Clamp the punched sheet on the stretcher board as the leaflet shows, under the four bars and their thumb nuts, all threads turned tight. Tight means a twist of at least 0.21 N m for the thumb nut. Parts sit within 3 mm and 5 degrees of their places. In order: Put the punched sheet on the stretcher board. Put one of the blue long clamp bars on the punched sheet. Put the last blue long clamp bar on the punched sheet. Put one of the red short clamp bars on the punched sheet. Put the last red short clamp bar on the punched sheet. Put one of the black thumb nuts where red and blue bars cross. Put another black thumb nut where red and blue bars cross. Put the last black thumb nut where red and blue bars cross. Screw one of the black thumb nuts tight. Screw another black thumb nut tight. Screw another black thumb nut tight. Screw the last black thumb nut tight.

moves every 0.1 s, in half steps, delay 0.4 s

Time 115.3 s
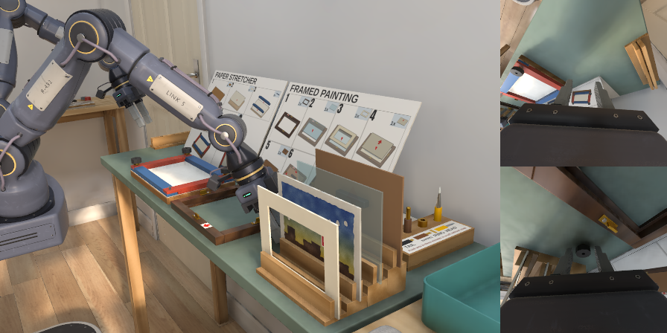C518 R511611466543589486531500595042e425510485 L411585628543590489524501597042e319491623

R496496502500500500460
R498498500500500500460
hold
R498498500500500500461
hold
R498496500
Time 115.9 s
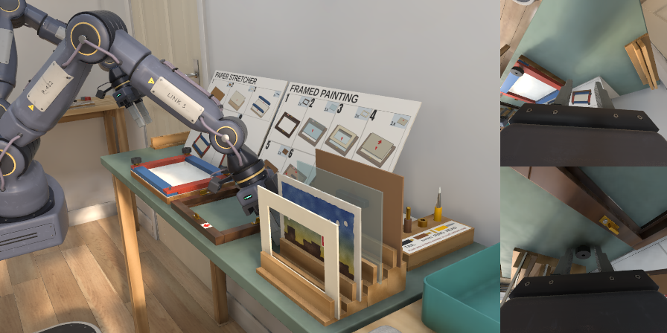C518 R512611467543589486531500595042e426510485 L411585628543590489524501597042e319491623

R496486500
R492474501
R488462503
R488454503
R490456503
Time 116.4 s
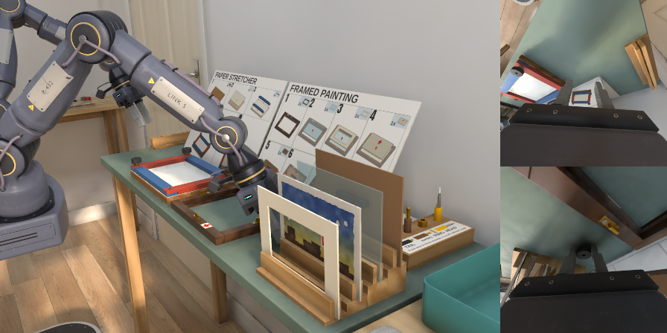C518 R512611466543589486531500595029e425510485 L411585628543590489524501597042e319491623

R492466503
R494482500
hold
hold
R479486517500502500500
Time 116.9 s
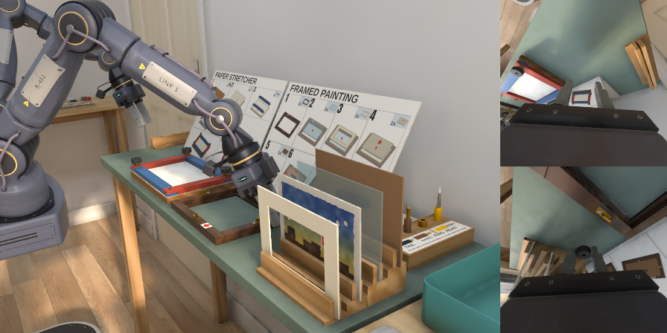C518 R509601467543589486531500595029e420504485 L410585628543590489524501597042e319491623

R458474535500504500500
R439464552500506498500
R426466563500506500500
R419470572500506500500
R417476574498506500500
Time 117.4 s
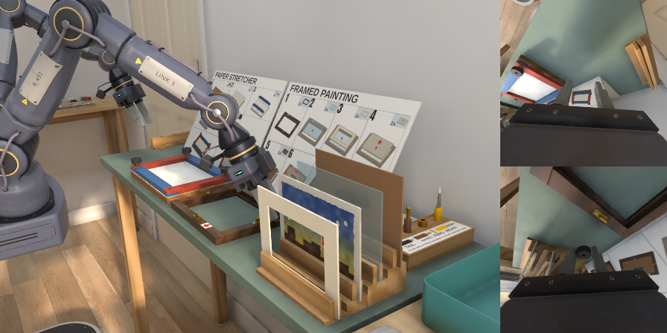C518 R505598470543589486533500595029e416501487 L411585628543590489524501597042e319491623

R417484574498506502500
R417486576500506502500
R417490576500506500500
R419494574500506500500e454482503
R417500576500506500500
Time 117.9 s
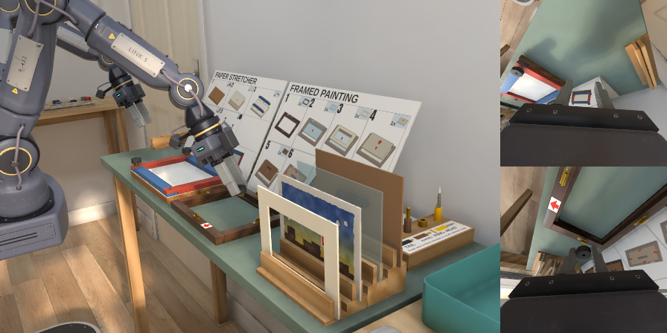C518 R486591489542589483537500593029e400490494 L410585629543590489524501597042e320491623

R417504576500506502500
R417508578500506502500
R421512574500506500500
R425520569502506500500
R430524563502506500500
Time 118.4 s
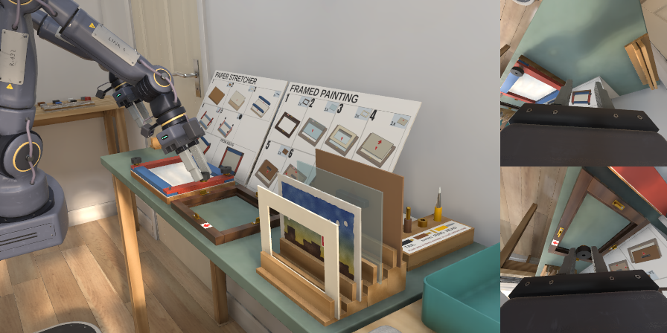C518 R464591509541589481542500591029e388485496 L410585628543590489524501597042e320491623

R447524546500506500500
R468518526500504500500
R485510511
hold
hold
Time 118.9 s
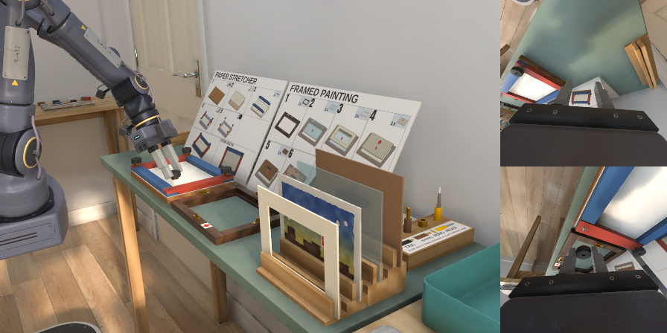C518 R447596525541589478547500588029e383484507 L410585629543590489524501597042e320491623

R500498500
hold
R494506502
R488514503
R490514501
R500510498
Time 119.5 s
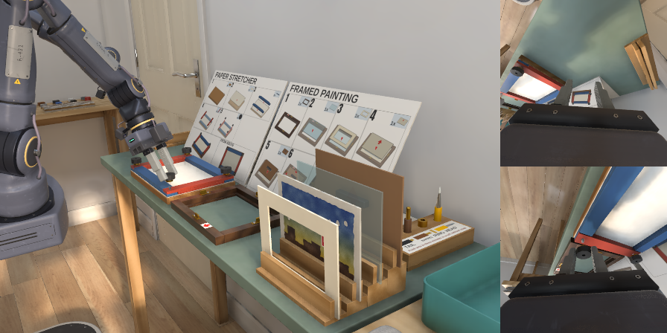C518 R445597527540589478548500588029e383484509 L410585629543590489524501597042e320491623

R504506496
R506504496
R504504496
R504504496500502500500
R500504498500516500500
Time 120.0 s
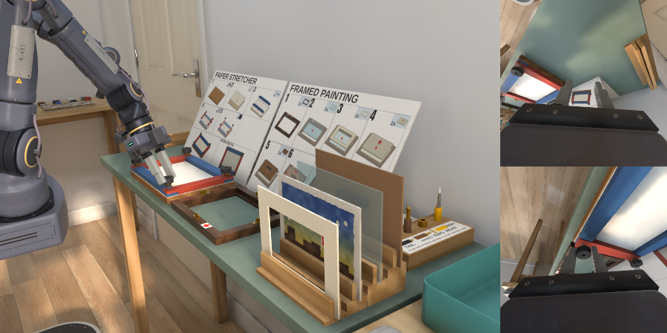C518 R444600528540589478548500588029e383485513 L410585629543590489524501597042e320491623

R498504498500530500500
R498506498500538500500
R498502498500538500500
R500502498500538500500
R500502498500536500500
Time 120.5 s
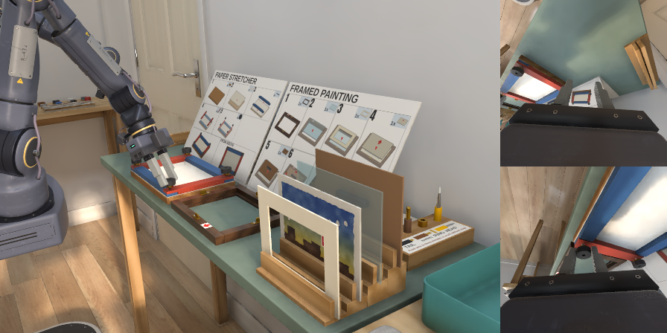C518 R445601527538589475554500584029e385486516 L410585629543590489524501597042e320491623

R500502498500524500500
hold
hold
R500500498
hold
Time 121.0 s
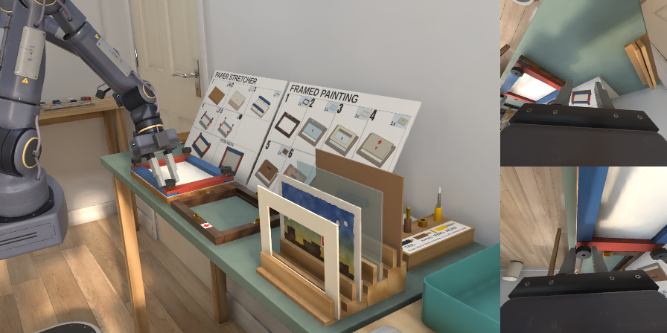C518 R445602527528589464578500562029e387488523 L410585629543590489524501597042e320491623

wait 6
R500498498500500500510
R500500498500500500509
hold
hold
hold
R496490500 L499502484500500504500
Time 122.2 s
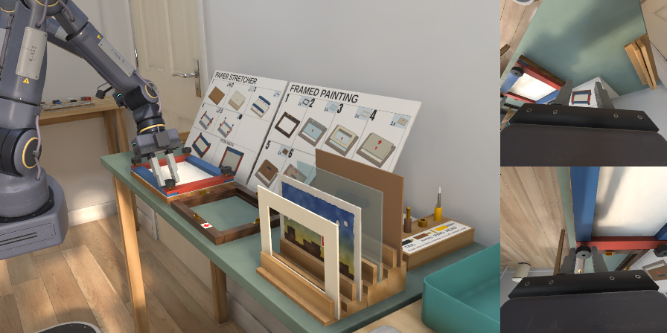C518 R445602527527589464579500561035e387488523 L410585629543590489524501597042e320491623

R494476504500500500503 L499506460503500510500
R501462510502492504500 L501508432503500516500
R511454513505482510500 L502506412505500520500
R525454518505472514500 L503506400508500524500
R533464520505468516500 L503506398508500524500
R540476521505464516500 L503508400506500524500
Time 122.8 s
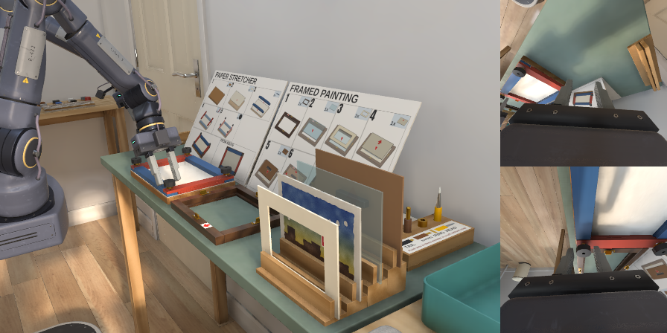C518 R444599528527589464579501561038e385486519 L411586623539591489524501597042e323490621

R542482523507464516500 L501512400506500524500
R546486525507464516500 L499522402506500526500
R548490527507464516500 L498534412506500526500
R548496529505462514500 L499538432506500524500
R546500527505462514500 L499532456503500516500
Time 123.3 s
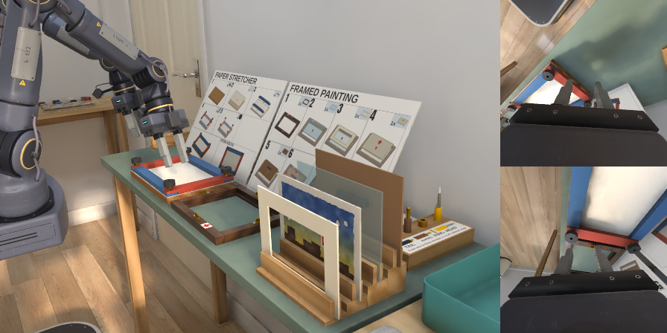C518 R452590533524594475559506580041e390486510 L411588598519598495524501597042e336490612

R542504525507462514500 L497518480501500508500
R544506527507462514500
R542512525505462514500
R538516523505464514500
R536520522507462514500
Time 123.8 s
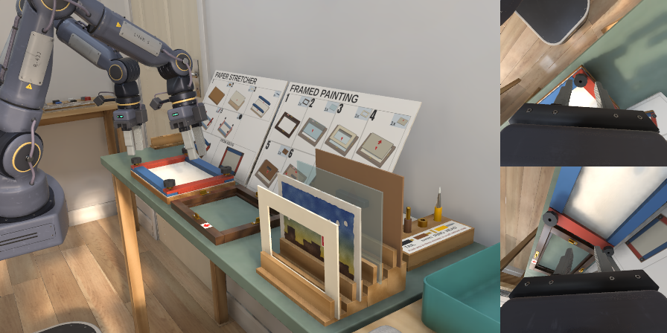C518 R465588540517598487530507595041e400490510 L411596581500600500523500597042e351494604

R531524520507462514500
R523524514505468512500
R515522513505472510500
R509514507504482506500
R502506502502492504500
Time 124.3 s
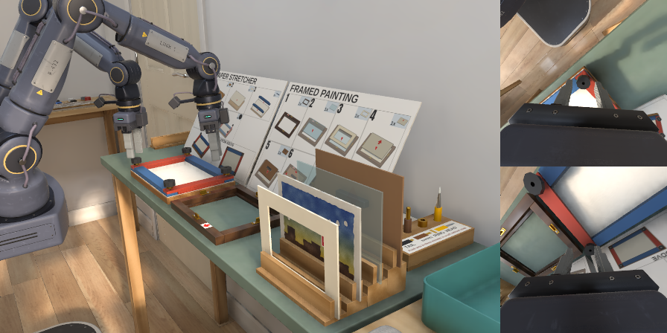C518 R475593546506600497495504600041e413498513 L411597580500600499523501597042e351494604

hold
hold
R498498500 L498500500
R498504500 L498506500
R498510500 L498512500502500500500
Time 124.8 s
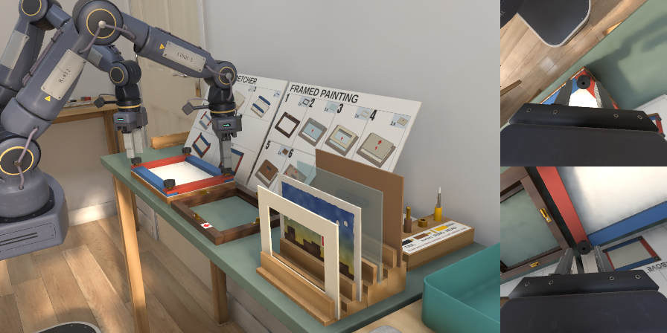C518 R479597548499600500478500598041e418503513 L411597580500600499523501597042e351494604

R498518498 L498518500
R498522498500500498500 L498520498
R498520500 L498520500
R496516500500494498500 L498516500500494500500
R498508500500456500500 L498508500500462500500
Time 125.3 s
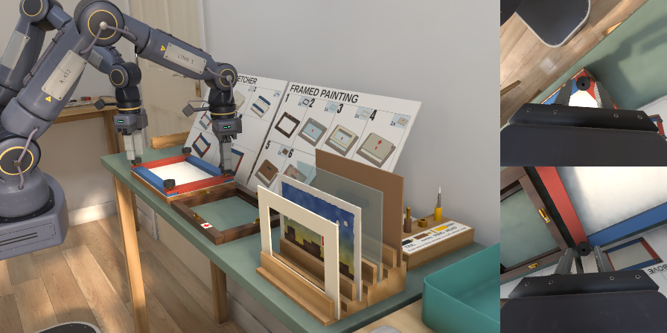C518 R479599548499600500478500598041e419503513 L411599580500600500524500597042e352494603

R498502500500414500500 L498502498500426498500
R498498500500390500500 L498498498500406498500
R496496500500388498500 L498498500500406500500
R498498500500386498500 L498498502500404500500
R498498500498388500500 L498498500502404500500
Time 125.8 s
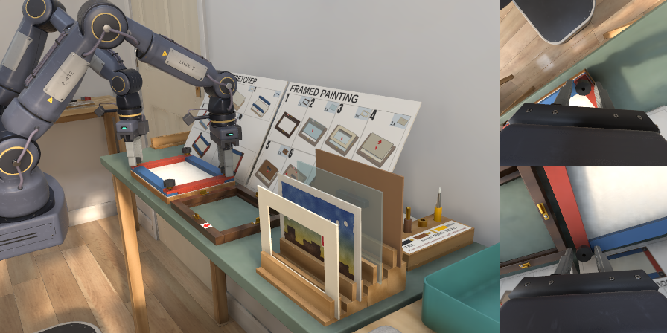C518 R479603548500600500449500586041e421505512 L411603580500600500497500600042e354495600

R498498500498388500500 L498498500502406500500
R498498500500388500500 L498498500500406498500
R498498500500386500500 L498500500500404498500
R498498500500388500500 L498500500500404500500
R498498500500388500500 L498498500500404500500
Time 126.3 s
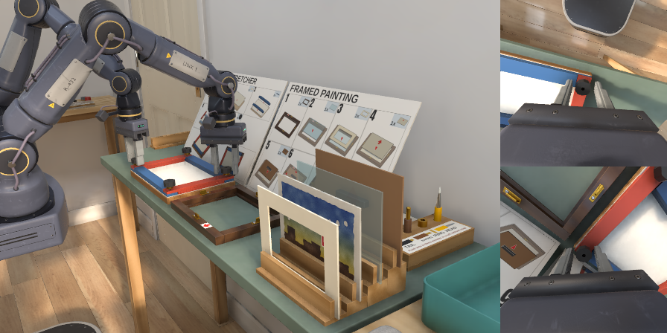C518 R478603548500600500400500503041e424507505 L411602580500600501422499563042e353493591

R498498500500388500500 L498498500500404500500
R498498500500386498500 L498498500500404500500
R498498500500392498460 L498500500500408500460
R498498500500416500500 L498500500502426498460
R498498500500444500500 L498498500502448498460
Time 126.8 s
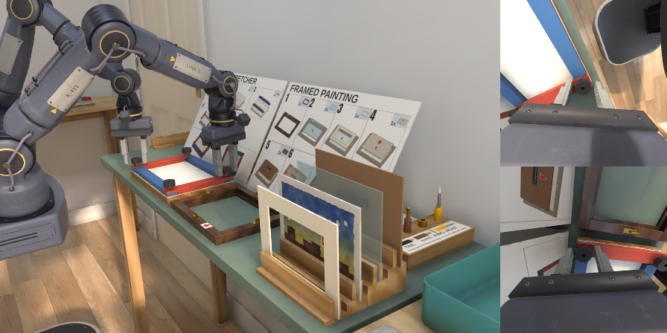C518 R479603548500600500445500416041e427510500 L411602580500600500402500481042e352492582

R498498500500470500500 L496498500500472500500
R496498500500498500500 L496500500500498500464
R498498500500544500500 L496500500500544500500
R498498500500586500500 L496500500498588500500
R498498500500608500500 L496500500498610502500
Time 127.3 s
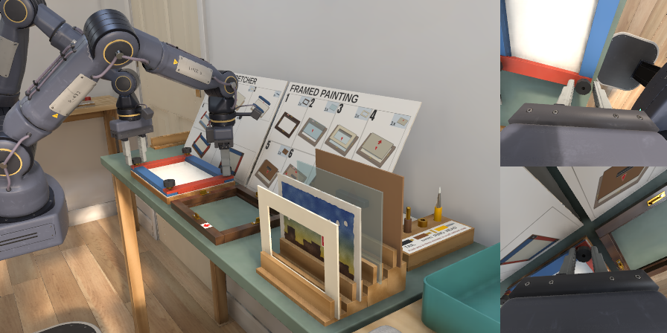C518 R479603548500600500508500400028e429512496 L412602580500600501428501430029e352493574

R498498500500612500500 L496500500500612502500
R498498500500612500500 L496500500500612502500
R498498502500612500500 L496500500498612502500
R498498502500612500500 L496500500498612502500
R498498502500612500500 L496500500500612502500
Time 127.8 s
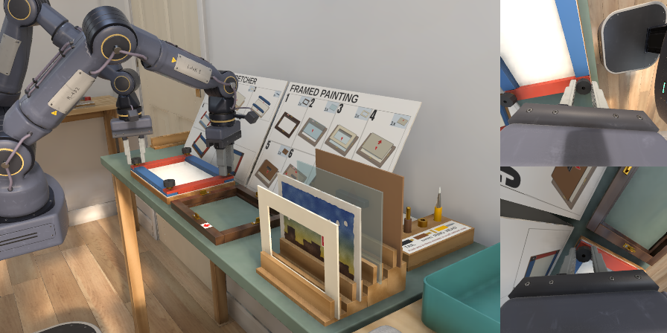C518 R479603548500600500441500419028e427509500 L412602580500600501400501494028e352492583

R498498502500612498500 L496500500500612502500
R500498502500612498500 L496500500500612502500
R500498502500612500500 L496500500500610502500
R500498502500612498500 L496500500500610502500
R500498502500612498500 L496500500500612502500
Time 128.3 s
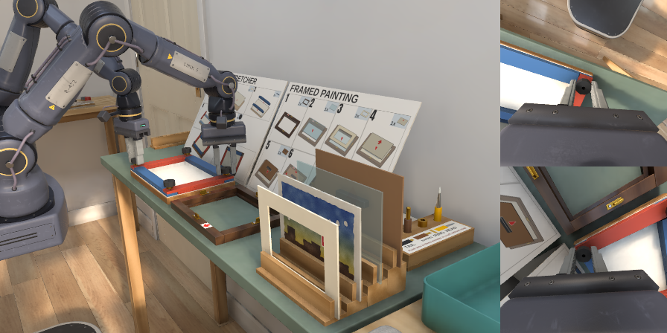C518 R478603548500600500400500507028e424506506 L412602580501600500442500582028e353493594

R502498502500612498500 L496498500500612502500
R502498502500612498500 L496498500500614502500
R502498502500614498500 L496498500500614502500
R502498500500614498500 L496498502500614500500
R502498500500612498500 L496498502500610500500
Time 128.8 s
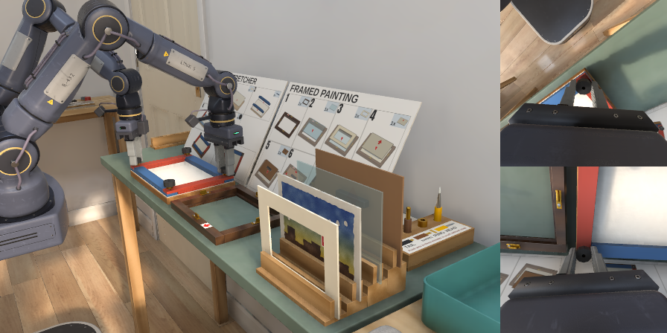C518 R478603548500600500452500588028e421505512 L412602580501600500537500593028e354496604

R502498500500614498500 L496498502500614500500
R502498498500612498500 L496498502500612502500
R502498498500612498500 L496498500502612502500
R502498498500614498500 L496498500500612500500
R502498498500612498500 L496498500500610500500
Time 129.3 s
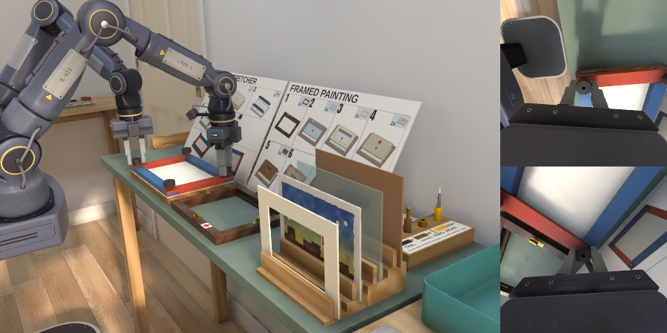C518 R478603548500600500550500587028e417504520 L412603580501600500599499517028e355500613

R500498498500612498500 L496498500500614500500
R500498498500612498500 L496498500500614500500
R500498498500608500510 L496498500500608500510
R500498496500584500500 L496498500500584502500
R500496498498558498500 L496498500500556502500
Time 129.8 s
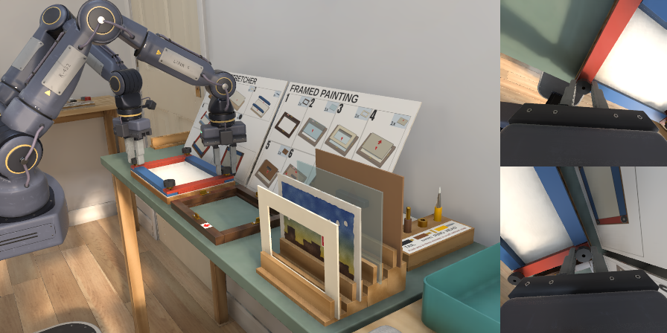C518 R478603548500600500600500505028e414504528 L412603580500600500567500426028e357505621

R498496498498530498500 L496498500500528500500
R496498500
hold
hold
hold
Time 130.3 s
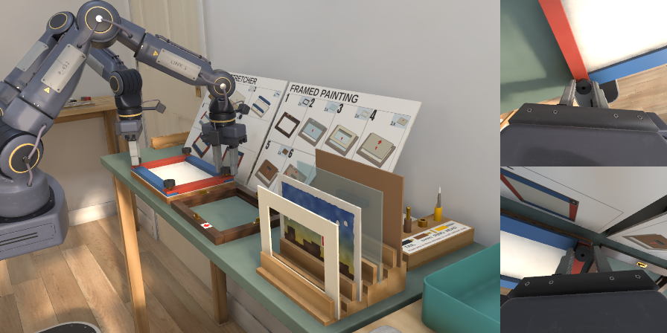C518 R479603548501600500582499442038e411505534 L411602580500600500508500400038e358509626

hold
R498498500500454500500 L498498500500456500500
R498498500500410500500 L498498500500410500500
R498498500500390500500 L500498498500390500500
R498500498500390500500 L500498498500390500500
R498498500500388502500 L498500500500388500500
R498498500500386500500 L498498500502386500500
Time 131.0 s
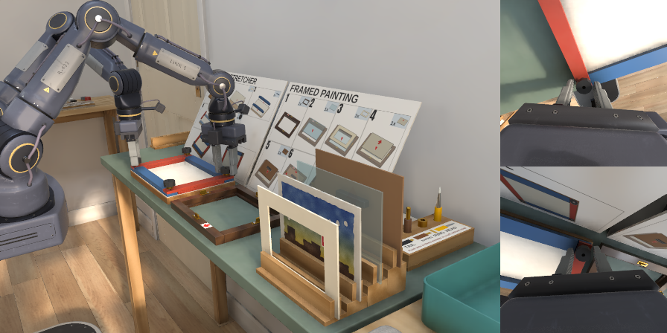C518 R478603548501600500592499461038e412504531 L411603580500600500528500404038e357507624

R498498500500388500500 L498498500502388500500
R498498498500388500500 L498498498500386498500
R498498500500386500500 L498500500500386498500
R498498500500386500500 L498498500500388500500
R498498500498388500500 L498498500500388500500
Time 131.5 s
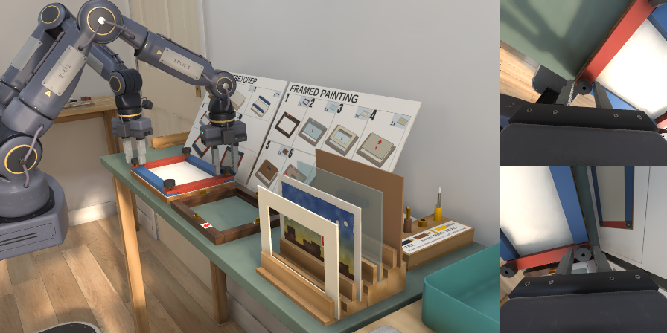C518 R478603548501600500583499556038e416503522 L411602580500600500596500472038e356501615

R498498500500388500500 L498498500500386500500
R498498500500388500500 L496500500500388500500
R498498498500388500500 L498498500500388500500
R498498500500386500500 L498498500500386500500
R498498500500386500500 L498498500500386500500
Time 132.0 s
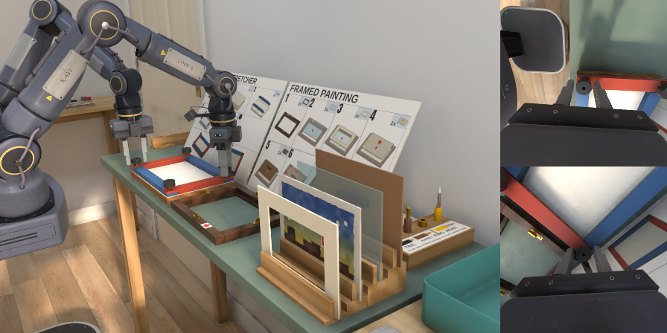C518 R479603548500600500496500600038e420504515 L411602580500600500575500567038e354497607

R498498500500388498500 L498500500502388500500
R498498500500388498500 L498500500502388500500
R498498500500388500500 L498498498500388498500
R498500500498388500500 L498498500500388498500
R498500500498386500500 L498498500500388500500
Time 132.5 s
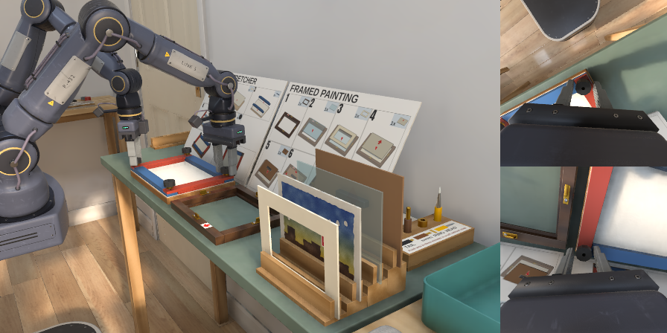C518 R479603548500600500414500550038e423506508 L411602580500600500483500599038e353494597

R498498500500388500500 L498500500500388500500
R498498500500390500500 L498500500500388500500
R496498500500388500500 L496500500500388500500e500500464
R496498500500388500500 L498498500500388500500
R498498500500392500462 L498498500502392500462
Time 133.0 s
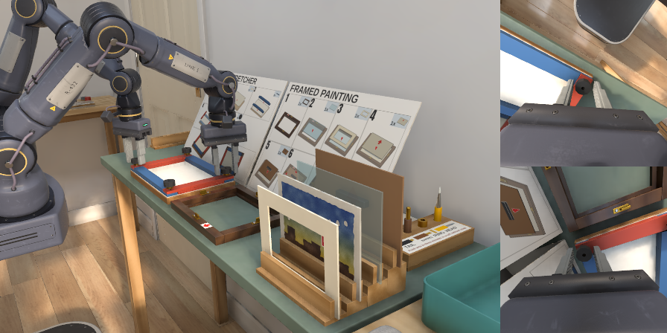C518 R479603548500600500412500453038e426509502 L411602580500600500408500538038e353492587

R498498500500416500500 L498498500502418498500
R498498500500444500500 L498498500500446498500
R498498502500470498500 L496500500500472500500
R498498502500496498500 L496500500500498500500
R498498500500544500500 L496500500500544500500
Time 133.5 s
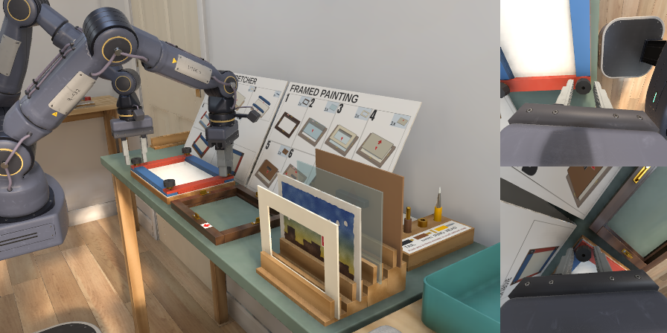C518 R478603548500600500489500401038e429512497 L412602580500600500417500444038e352492576

R498498500500588500500 L496500500500586502500
R498498500500608500500 L496500500500608502500
R498498500500612500500 L496500500500612502500
R498498500500612500500 L496500500498614502500
R498498502500612498500 L496500500498612502500
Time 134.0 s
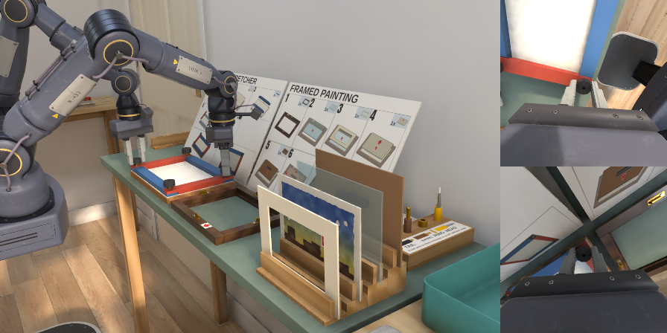C518 R479603548500600500487500401029e428511498 L412602580500600500415501447028e352492578

R498498502500614498500 L496500500500614502500
R498498502500614500500 L496500500500612500500
R500498502500612500500 L496500500500612502500
R500498502500612498500 L496500500500612502500
R500498502500614498500 L496500500500614502500
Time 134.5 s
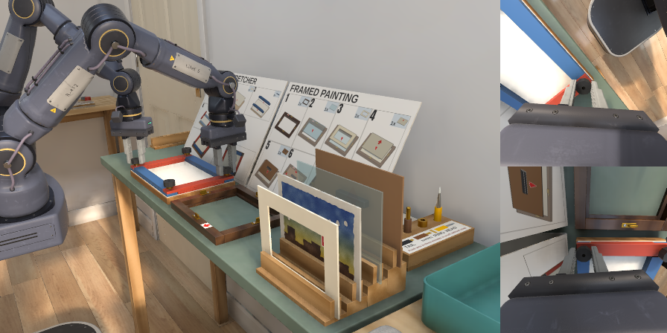C518 R478603548500600500409500457029e425508503 L412602580500600500410500543027e353492590

R500498502502614498500 L496500500500614502500
R500498502502612498500 L496500500500610502500
R500498500500614498500 L496500500500614500500
R500498500500612498500 L496500500500614500500
R502498500500614498500 L496498500500614502500
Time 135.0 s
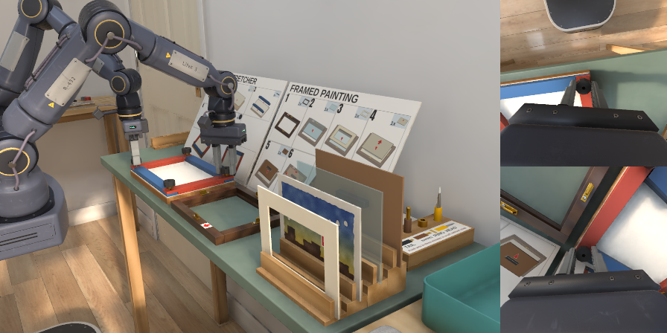C518 R478603548500600500416500554029e422505509 L412602580500600500488500599027e354495600

R502498500500612498500 L496498500500610502500
R502498500500610498500 L496498500500610502500
R502498500500610498500 L496498500500610502500
R502498498500614498500 L496498502500614502500
R502498498500614498500 L496498502500614502500
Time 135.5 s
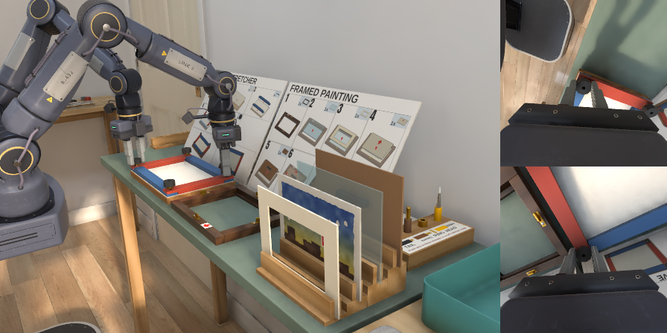C518 R478603548500600500502500600029e419504516 L412602580501600500578499562027e355498610

R500498498500614498500 L496498502500612502500
R500498498500614498500 L496498500500612502500
R500496498500612500500 L496498500502612502500
R500496498500614500500 L496498500502614502500
R500496498500606500510 L496498500502606502511
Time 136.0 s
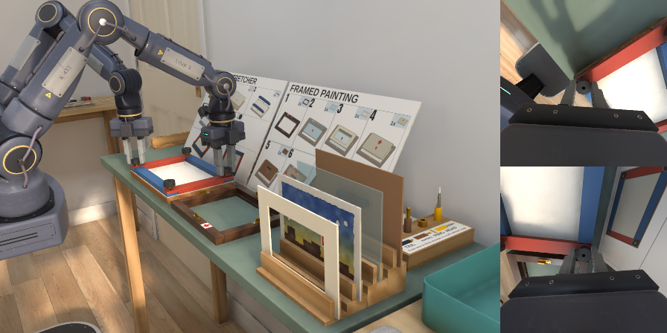C518 R478603548500600500585500552029e415503524 L412603580501600500594499467027e356503618

R500496498500586500509 L496498500500586500500
R500496498500558500500 L496498500500558500500
R500496498500528500500 L496498500502528502500
hold
hold
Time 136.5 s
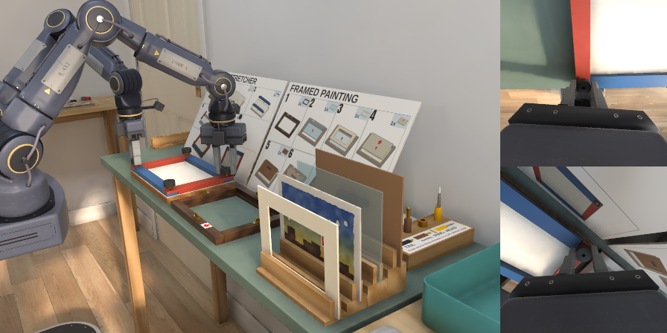C518 R478603548500600500591500458029e412505533 L412603580500600500525500403027e358508625

hold
hold
hold
hold
R498500500498456500500 L498498500500456498500
